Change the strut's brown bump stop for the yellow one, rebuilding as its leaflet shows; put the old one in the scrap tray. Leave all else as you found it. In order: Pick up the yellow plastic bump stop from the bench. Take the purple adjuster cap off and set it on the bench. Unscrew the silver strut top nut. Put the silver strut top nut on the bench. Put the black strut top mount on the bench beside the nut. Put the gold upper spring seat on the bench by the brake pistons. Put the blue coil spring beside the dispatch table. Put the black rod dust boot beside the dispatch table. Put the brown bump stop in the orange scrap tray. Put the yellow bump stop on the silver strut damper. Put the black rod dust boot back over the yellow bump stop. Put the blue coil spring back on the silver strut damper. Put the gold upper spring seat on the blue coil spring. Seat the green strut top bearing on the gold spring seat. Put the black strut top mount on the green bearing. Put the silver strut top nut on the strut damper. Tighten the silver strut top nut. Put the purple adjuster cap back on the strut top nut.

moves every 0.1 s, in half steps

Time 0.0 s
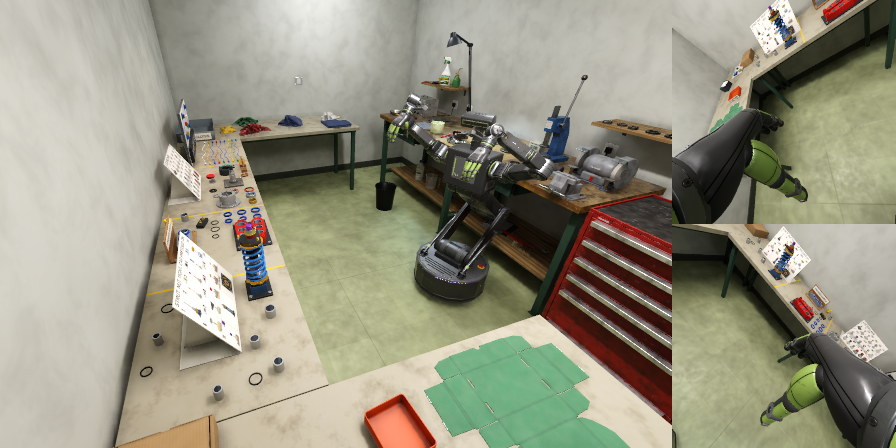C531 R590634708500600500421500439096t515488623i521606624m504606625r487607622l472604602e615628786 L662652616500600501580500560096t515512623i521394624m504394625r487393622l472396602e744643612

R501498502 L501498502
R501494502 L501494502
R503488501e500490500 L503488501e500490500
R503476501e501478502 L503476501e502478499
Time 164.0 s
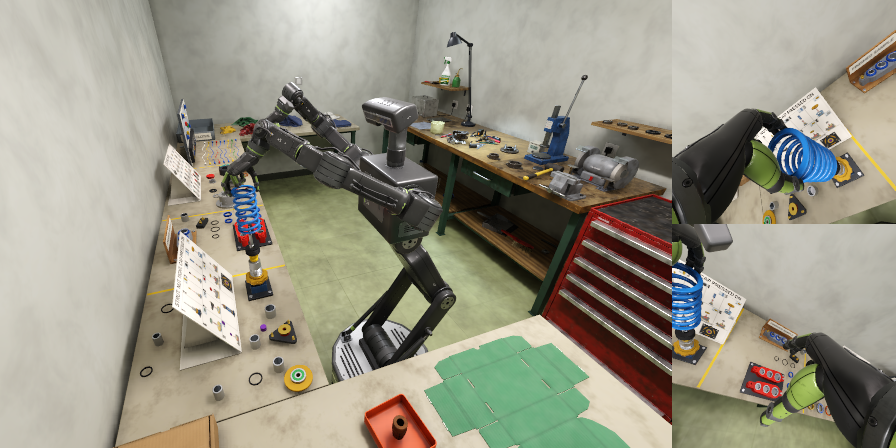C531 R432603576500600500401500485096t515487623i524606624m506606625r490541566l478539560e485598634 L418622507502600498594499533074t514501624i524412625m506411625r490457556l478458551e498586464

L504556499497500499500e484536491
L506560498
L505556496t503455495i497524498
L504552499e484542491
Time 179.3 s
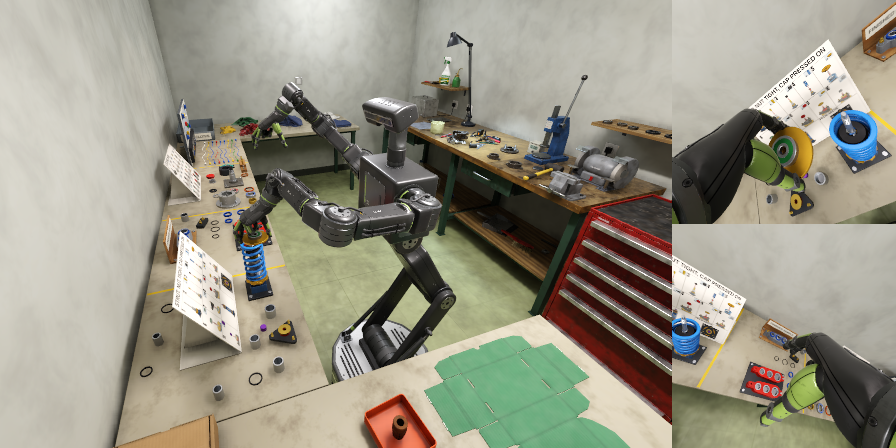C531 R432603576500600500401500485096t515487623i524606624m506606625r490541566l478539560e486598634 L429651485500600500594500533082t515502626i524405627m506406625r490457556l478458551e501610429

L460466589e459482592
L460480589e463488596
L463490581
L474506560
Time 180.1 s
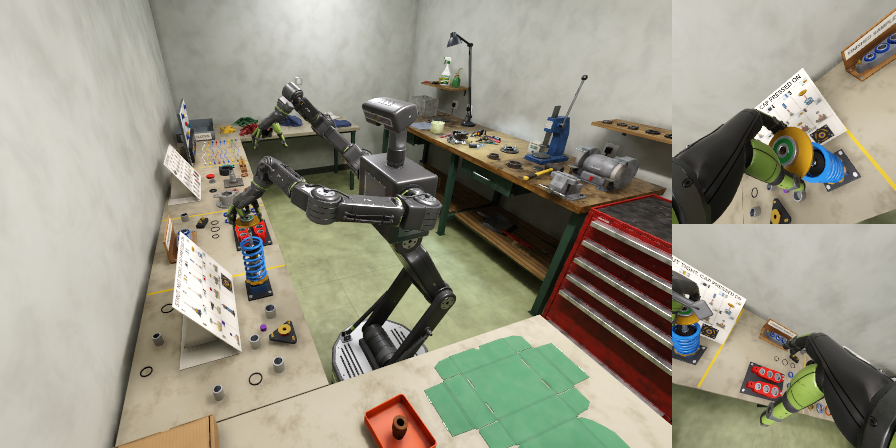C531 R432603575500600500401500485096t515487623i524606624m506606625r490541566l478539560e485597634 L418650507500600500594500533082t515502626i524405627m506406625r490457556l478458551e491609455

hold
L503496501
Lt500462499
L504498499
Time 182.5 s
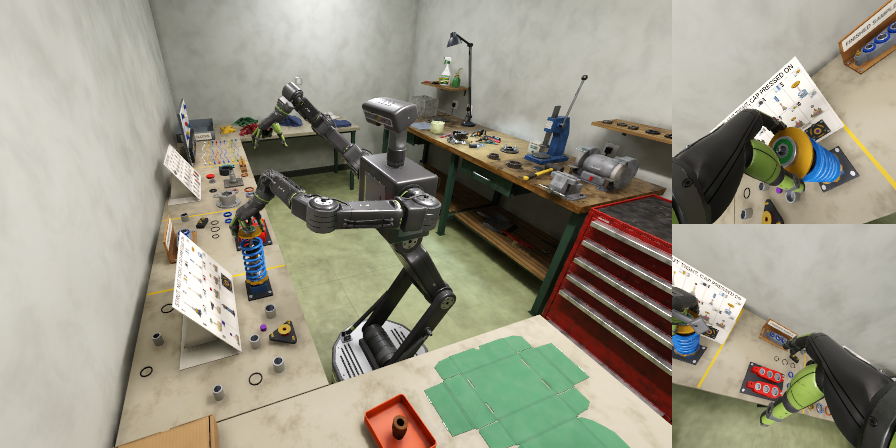C531 R432603576500600500401500485096t515487623i524606624m506606625r490541566l478539560e486597634 L418662507500600500594500533082t515502626i523405627m506406625r490457556l478458551e490615454

L502508499
L504508499
L504506499
L504506499e498502505
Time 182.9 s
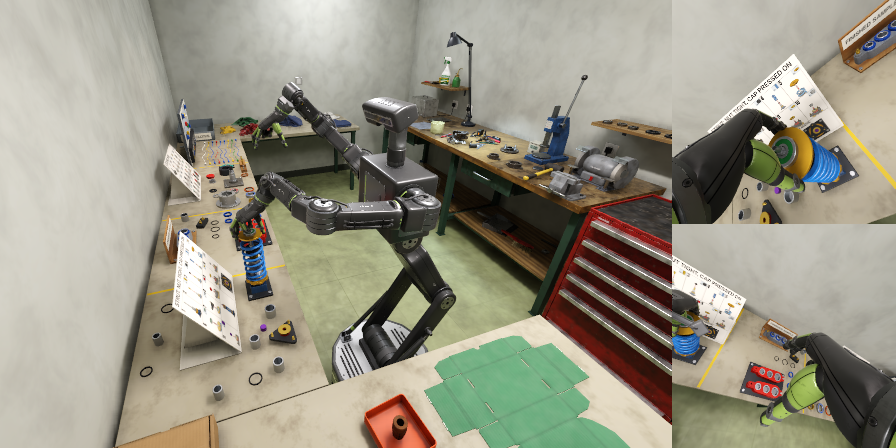C531 R432603575500600500401500485096t515487623i524606624m506606625r490541566l478539560e486597634 L418665507500600500594500533082t515502626i523405627m506406625r490457556l478458551e490617454

L504508499e498502505
L504508499e498504505
L504508499e498506505
L504508499e498506505
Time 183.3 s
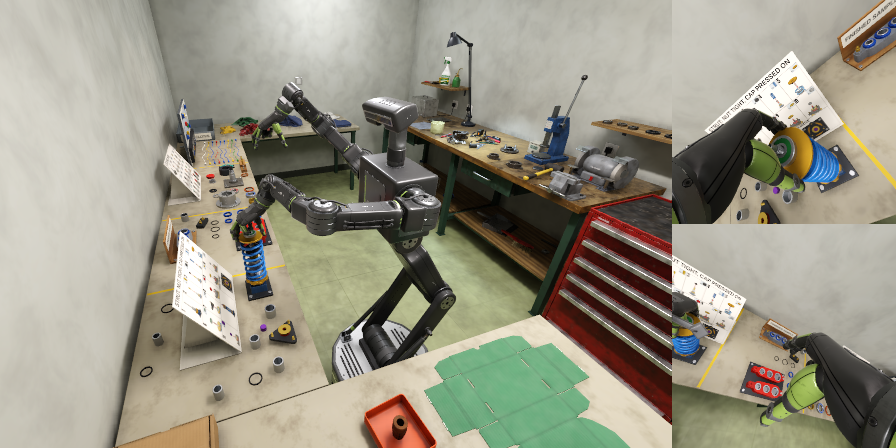C531 R432603576500600500401500485096t515487623i524606624m506606625r490541566l478539560e486597634 L418667507500600500594500533082t515502626i523405627m506406625r490457556l478458551e490618454

L502508499e500502504
L502508499e497506508
L504506500e498510505
L504508499e498504505
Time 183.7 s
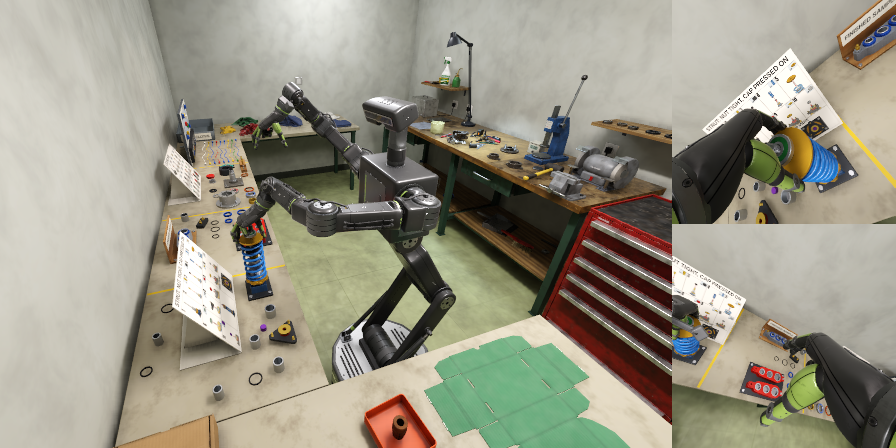C531 R432603575500600500401500485096t515487623i524606624m506606625r490541566l478539560e486597634 L418670507500600500594500533082t515502626i523405627m506406625r490457556l478458551e490619454

L502510499e501506502
L502506499
L504506499
L504508499
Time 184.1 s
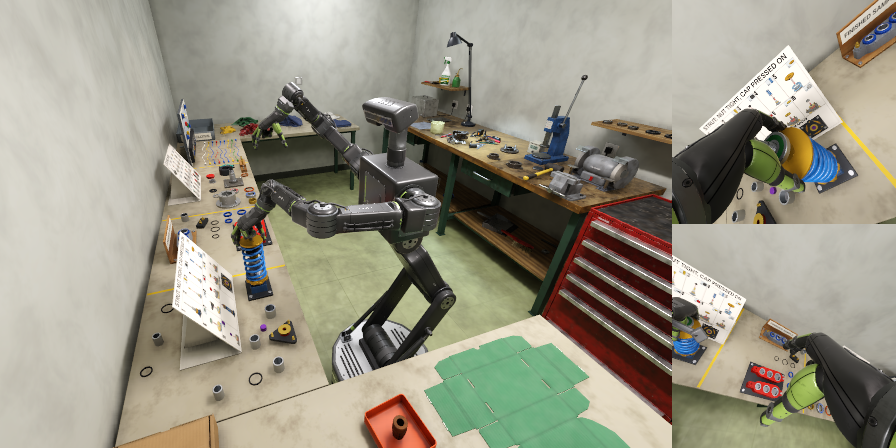C531 R432603575500600500401500485096t515487623i524606624m506606625r490541566l478539560e486598634 L418672507500600500594500533082t515503626i523405627m506407625r490457556l478458551e490620454

L503510501
L503508501
hold
hold
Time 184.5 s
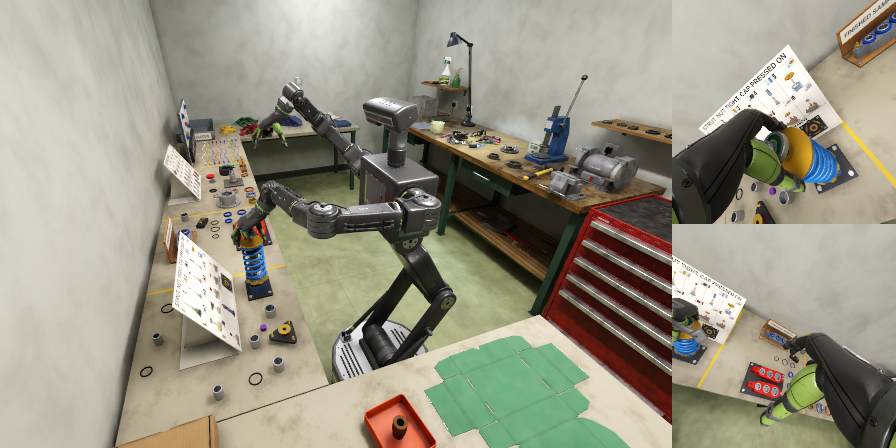C531 R432602575500600500401500485096t515487623i524606624m506606625r490541566l478539560e486597634 L418673507499600500594501533082t515503626i523405627m506407625r490457556l478458551e490621454

L502496499500500500500
hold
hold
hold
L504496499
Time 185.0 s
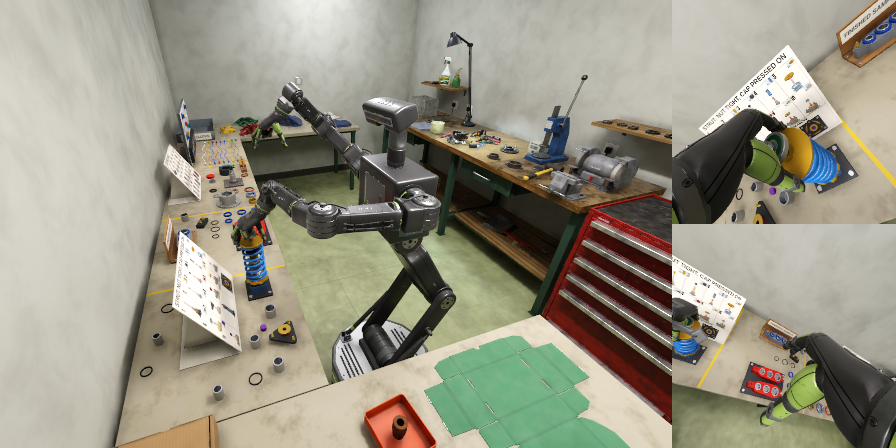C531 R432603576500600500401500485096t515487623i524606624m506606625r490541566l478539560e486598634 L418673507499600500594501533082t515503626i523405627m506407625r490457556l478458551e490620454

hold
hold
hold
Lt501466500i500512501m500520498
Lt500485502i500505501m500509500
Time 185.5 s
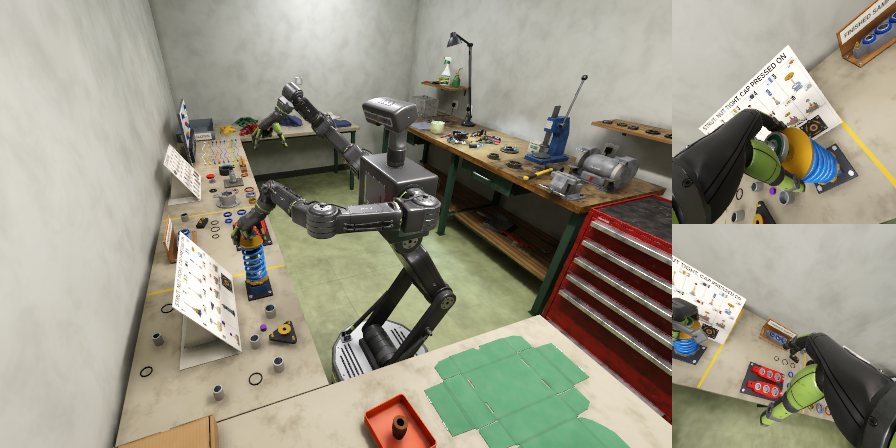C531 R432603575500600500401500485096t515487623i524606624m506606625r490541566l478539560e486597634 L418673507499600500594501533082t515503625i523406628m506406625r490457556l478458551e490620454

Lt500501500i500499500m500499500
L502498499t500503500i500498500m500498500
Lm500497500
Lt500501500m500498500
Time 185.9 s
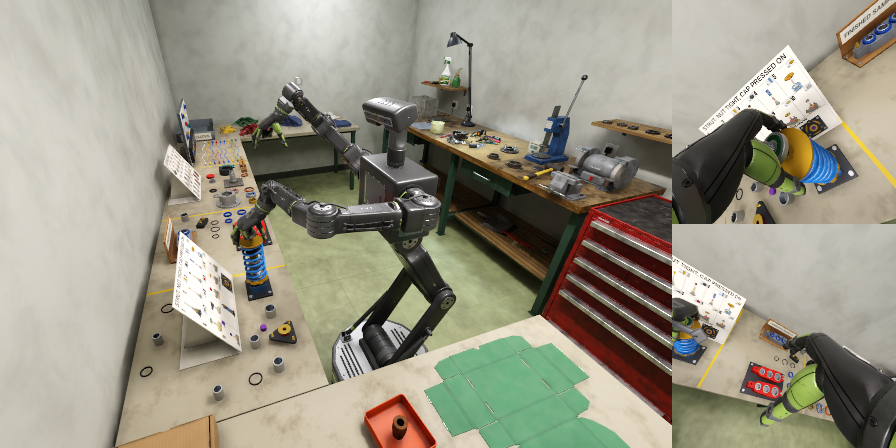C531 R432603576500600500401500485096t515487623i524606624m506606625r490541566l478539560e486597634 L418673507499600500594501533087t514506625i523404627m506404625r490457556l478458551e490620454

L504498499
hold
Li500498500m500493500r500501502l500501501
Lt501501500r500500503l500500503
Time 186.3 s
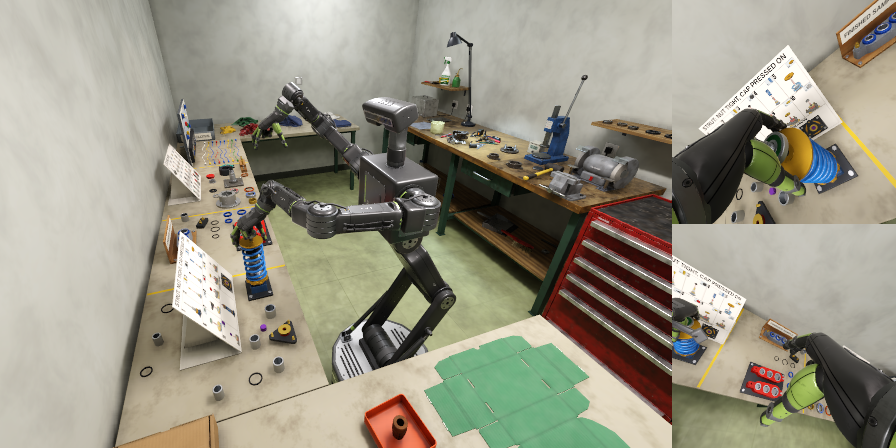C531 R432603576500600500401500485096t515487623i524606624m506606625r490541566l478539560e486597634 L418673507499600500594501533091t514506625i524402627m506399626r490458557l478459551e490620454

Lt501502500i500497499r500501504l500501503
Li500496499
Lr500501503l500500502
L504502499r500501504l500500502
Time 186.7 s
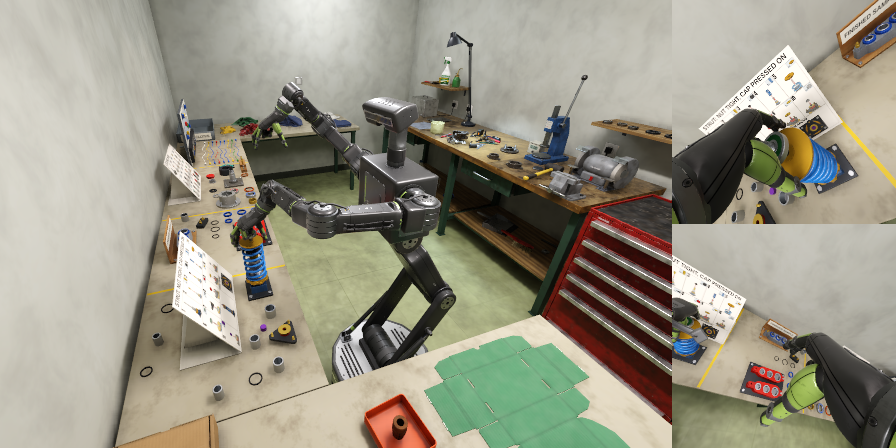C531 R432603575500600500401500485096t515487623i524606624m506606625r490541566l478539560e486597634 L418672507499600500594501533095t515508624i524400626m506396625r490459561l478459555e490620454

L504508499r500501504
Lr500501504
L503506501
L503490501r500500504l501501501
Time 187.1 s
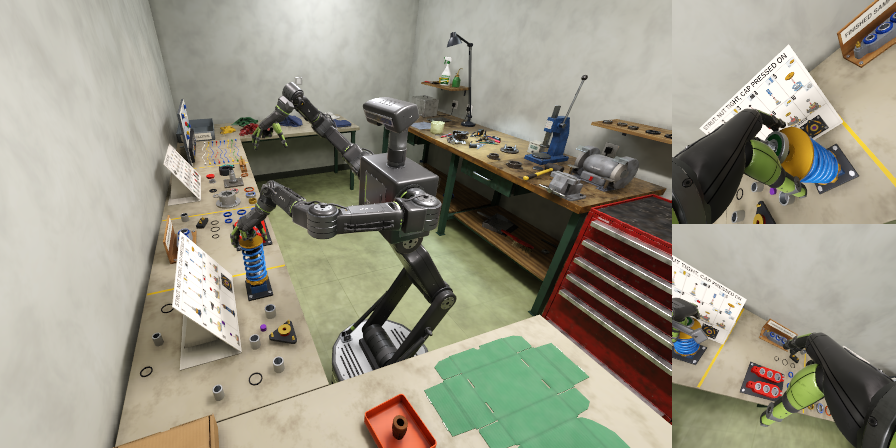C531 R433602575500600500401500485096t515487623i524606624m506606625r490541566l478539560e485597634 L418673507499600500594501533096t515508624i524399626m506396625r490460563l478460556e490621454

L503468501
L502446499t500501500r500500501
L503434497i500499500l500500502
L503436497t500501500i500498500
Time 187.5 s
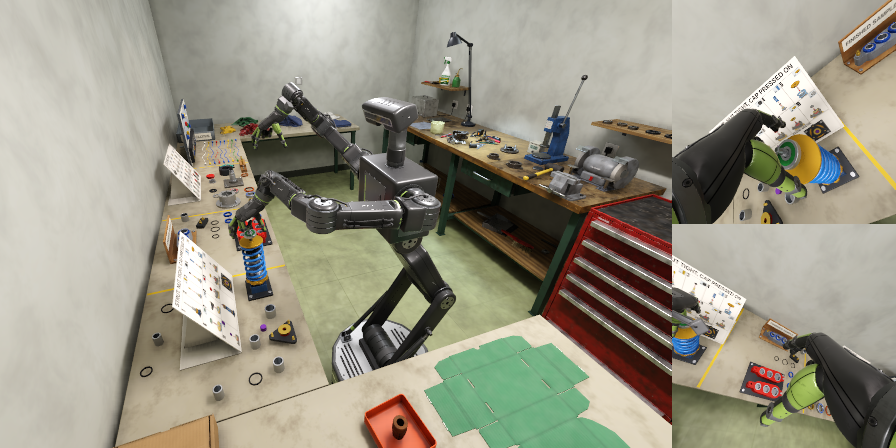C531 R432603576500600500401500485096t515487623i524606624m506606625r490541566l478539560e486597634 L418661507499600500594501533096t515509624i524399626m506396625r490460566l478460558e490616454

L503446497
L504466499t500501500l500500501
L504486499i500498500
hold
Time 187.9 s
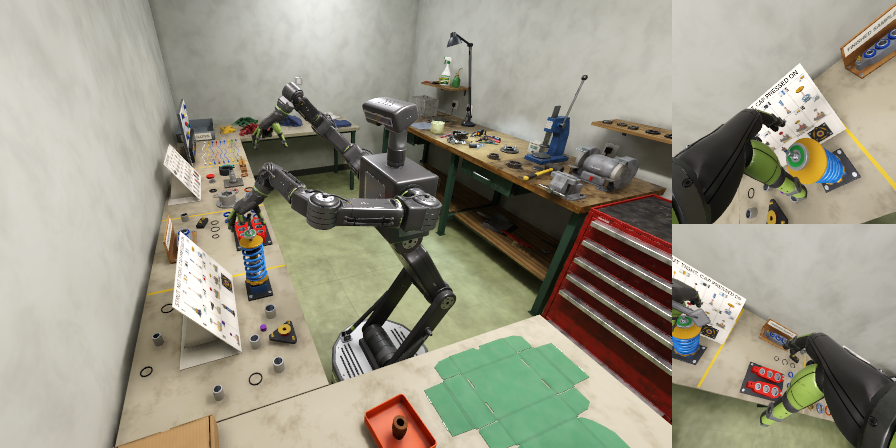C531 R432603576500600500401500485096t515487623i524606624m506606625r490541566l478539560e486597634 L418656507499600500594501533096t515510624i524396625m506396625r490460566l478460559e490613454

L502498499499500503500
Lr500500501
L504498499500500500500t500497501i498498500m498503500
Lt502486501m498517500
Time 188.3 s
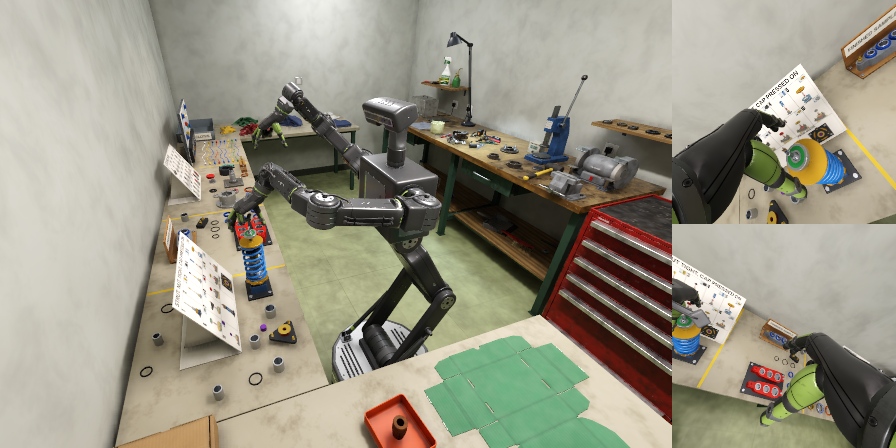C531 R432603576500600500401500485096t515487623i524606624m506606625r490541566l478539560e486597634 L418656507499600499594501533096t515508624i522397625m505398625r490460566l478460559e490613454

Lt504475502i499515503
Lt504473501i500517503m499513501
Lt503475499i501517503m499511502
Li500517501m500510502
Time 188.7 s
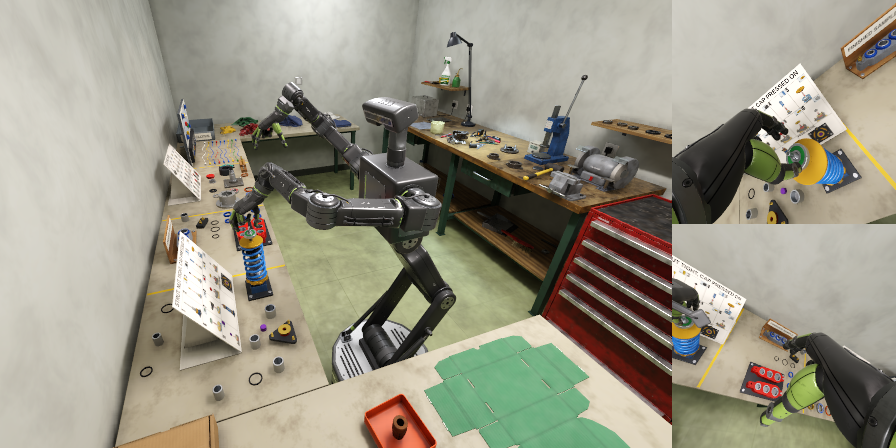C531 R432603576500600500401500485096t515487623i524606624m506606625r490541566l478539560e486597634 L418656507499600499594501533046t520477625i522415628m503417627r490460566l478460559e490613454

Li499517500m500512500
Li499515499m500513499
Li499510499m500513499
Li500506498m501511498
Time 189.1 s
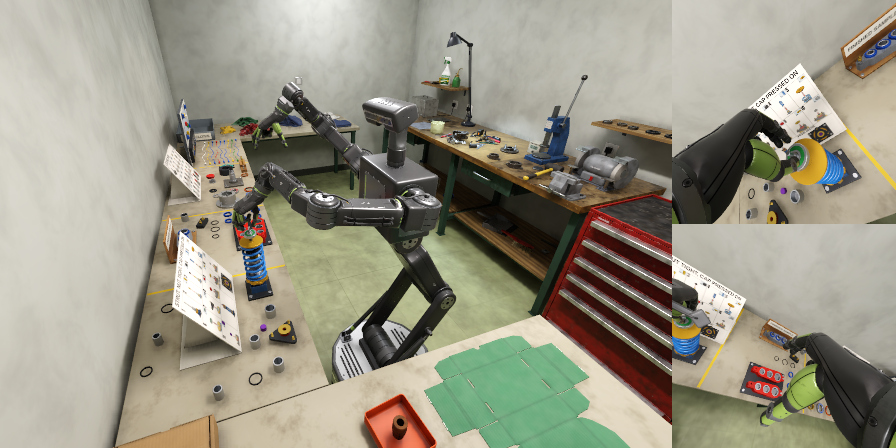C531 R432603576500600500401500485096t515487623i524606624m506606625r490541566l478539560e486597634 L418656507499600499594501533024t520472625i521433628m504433627r490460566l478460559e490613454

Li500504498
Li500503498m500503499
Li500503499
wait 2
Le500494504
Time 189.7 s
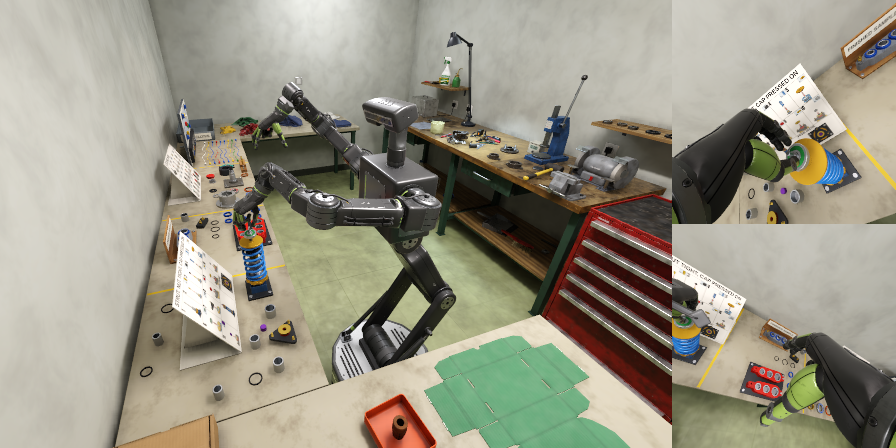C531 R432603576500600500401500485096t515487623i524606624m506606625r490541566l478539560e486597634 L418656507499600499594501533018t520471625i521438625m504438625r490460566l478460559e490613454

L505498496
hold
hold
hold
L504502499
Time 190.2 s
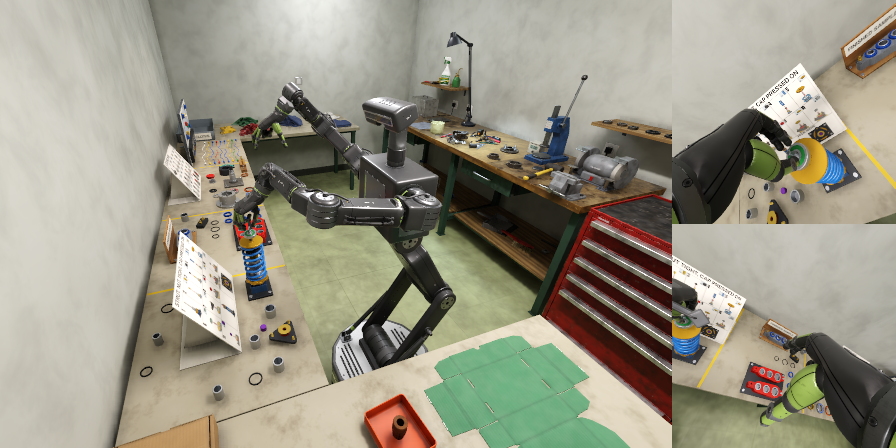C531 R432603575500600500401500485096t515487623i524606624m506606625r490541566l478539560e486597634 L418656507499600500594501533018t520471625i521438625m504438625r490460566l478460559e491612454

L504514499
L502526499
L502532499
L504532499
